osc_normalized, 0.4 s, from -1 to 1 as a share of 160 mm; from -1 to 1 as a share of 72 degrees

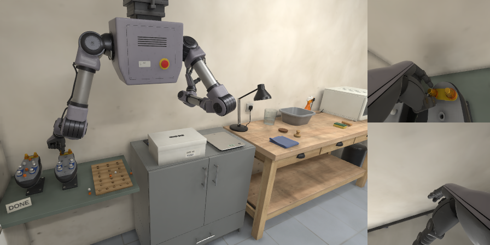R 236 -423 664, 2 -73 68, 82 40 41, 96, tips 15 -12 123, 26 105 124, 5 106 125, -16 106 122, -40 102 103. L 372 436 189, 0 -2 -100, -86 -51 1, 11, tips 15 -28 124, 22 -65 125, 5 -44 74, -11 -40 66, -27 -38 59. Base. Camera -971 302 813, 83 -43 -34, -45 -89 3

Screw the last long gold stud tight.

[0.000, 0.000, 0.000, 0.000, 0.000, 0.000, -1.00, 0.000, 0.000, 0.000, 0.000, 0.000, 0.000, 0.000, 0.000, 0.000, 0.000, 0.000, 0.000, 0.000, 0.000, 0.000, -0.013, -0.009, 0.001, 0.000, 0.000, 0.609, 0.76, 0.000, 0.000, 0.000, 0.000, 0.000, 0.000, 0.000, 0.000, 0.000, 0.000, 0.000, 0.000, 0.000, 0.000, 0.000, 0.000, 0.000, 0.000]
